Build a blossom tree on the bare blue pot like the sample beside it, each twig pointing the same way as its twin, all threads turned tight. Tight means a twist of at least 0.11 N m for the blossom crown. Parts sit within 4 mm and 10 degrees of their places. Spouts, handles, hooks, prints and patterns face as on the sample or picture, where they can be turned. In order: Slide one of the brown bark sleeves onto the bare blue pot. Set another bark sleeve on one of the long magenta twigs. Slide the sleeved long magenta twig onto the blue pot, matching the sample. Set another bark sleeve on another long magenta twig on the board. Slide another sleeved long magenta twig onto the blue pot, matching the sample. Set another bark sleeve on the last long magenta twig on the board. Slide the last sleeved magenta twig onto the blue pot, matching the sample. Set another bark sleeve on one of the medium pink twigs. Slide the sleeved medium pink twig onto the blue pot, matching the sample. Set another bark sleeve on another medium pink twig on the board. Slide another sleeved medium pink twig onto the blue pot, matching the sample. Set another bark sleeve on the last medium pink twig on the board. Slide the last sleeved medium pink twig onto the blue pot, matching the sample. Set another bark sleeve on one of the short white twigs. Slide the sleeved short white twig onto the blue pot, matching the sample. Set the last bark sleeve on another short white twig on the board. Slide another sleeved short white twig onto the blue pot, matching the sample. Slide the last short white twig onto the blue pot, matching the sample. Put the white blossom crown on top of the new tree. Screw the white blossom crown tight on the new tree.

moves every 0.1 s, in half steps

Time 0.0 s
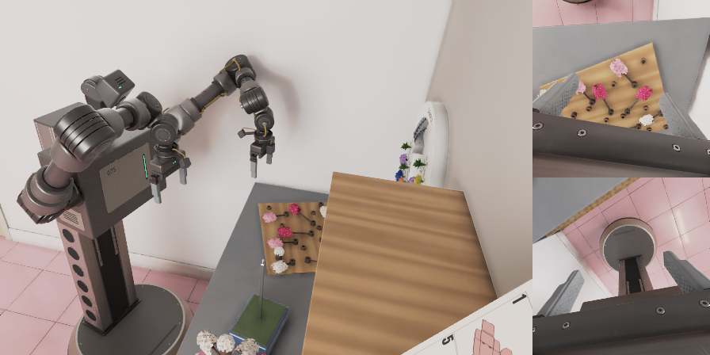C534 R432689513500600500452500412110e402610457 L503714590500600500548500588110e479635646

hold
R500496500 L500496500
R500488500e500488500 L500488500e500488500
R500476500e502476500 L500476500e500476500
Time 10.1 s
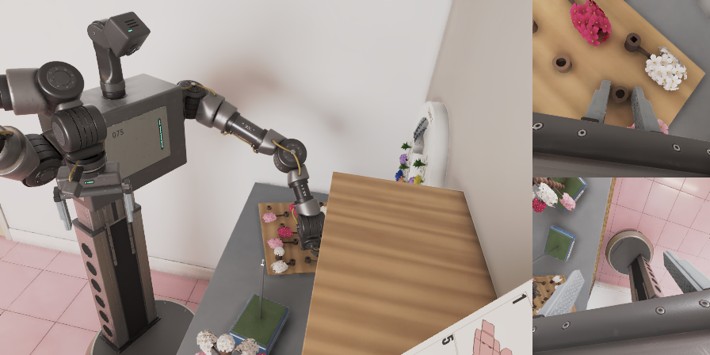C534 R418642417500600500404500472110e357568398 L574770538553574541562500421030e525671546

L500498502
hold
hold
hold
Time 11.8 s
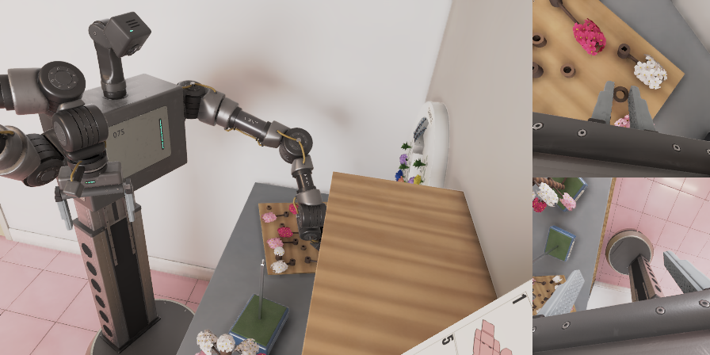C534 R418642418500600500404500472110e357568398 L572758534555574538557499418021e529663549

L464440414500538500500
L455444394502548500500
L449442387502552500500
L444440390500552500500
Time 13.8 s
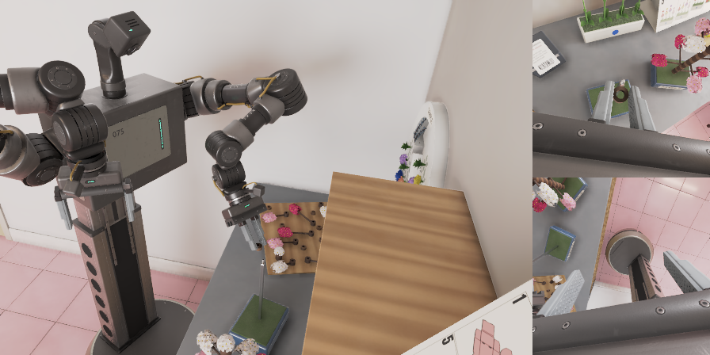C534 R418642418500600500404500472110e358568398 L502693459542574448422501438021e516606520

hold
hold
hold
L509506487
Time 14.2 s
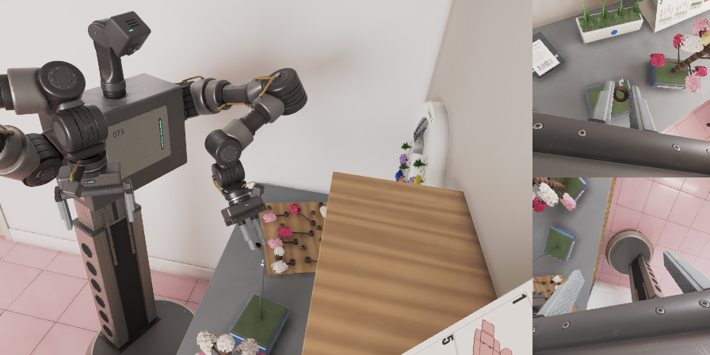C534 R418642418500600500404500472110e358568398 L502693459542574448421501438021e516605520

L518512475
L521520470
L518528475
L511534485
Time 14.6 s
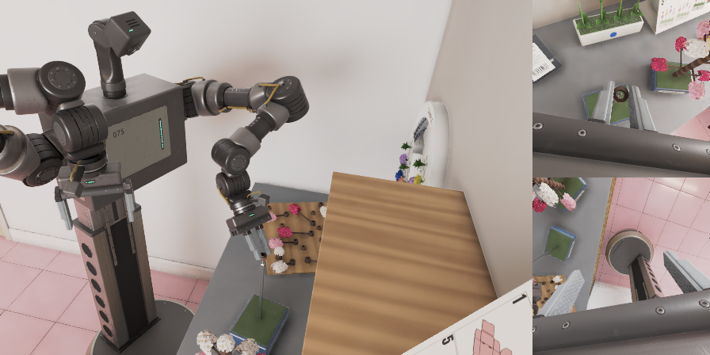C534 R418642417500600500404500472110e358568398 L506698453542574448421501438021e518611520

L503534495498500500500
L500534502
L500538502
L500544500
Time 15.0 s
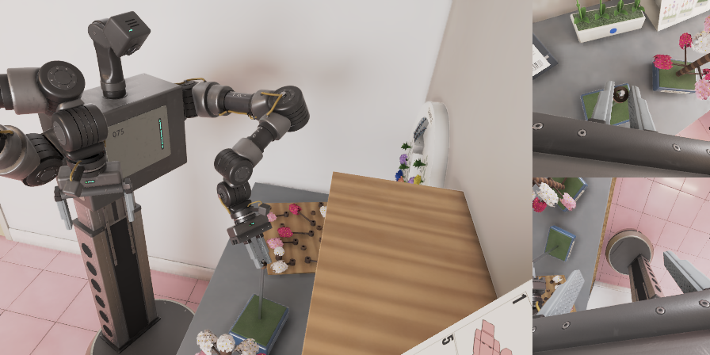C534 R418642418500600500404500472110e358568398 L506705453541574447421500438021e519618519

L500556500
L500576500e504564493
L500596500e506578492
L500606500e504586499
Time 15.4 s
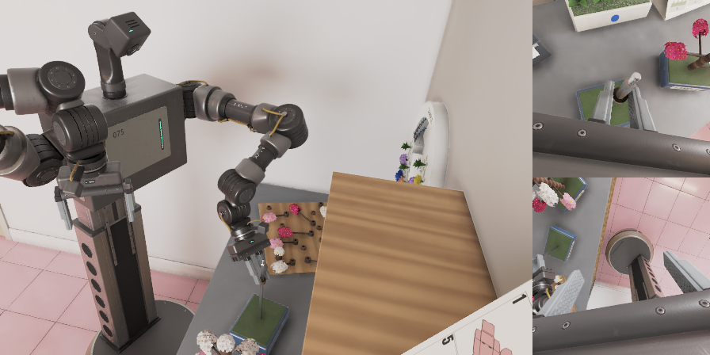C534 R418642417500600500404500472110e357568398 L506722453542574448422500438021e520630518

L500606502e503586505
L499606502e500584506
L499608502e497590513
L500606500e498596523
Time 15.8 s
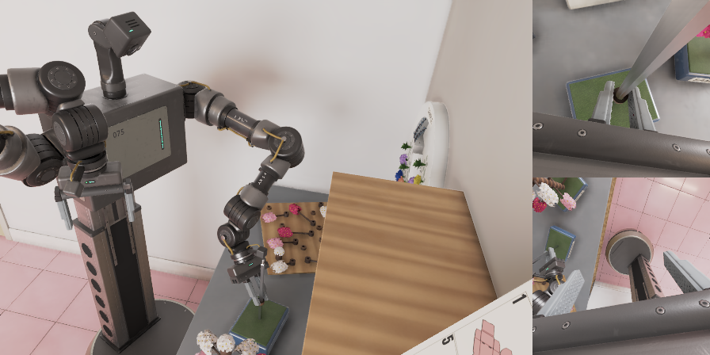C534 R418642417500600500404500472110e357568398 L506744453542574448422500438020e520648519

L500600500e495598530
L500576502e494572524
L500550502e494548518
L500524500e500526515
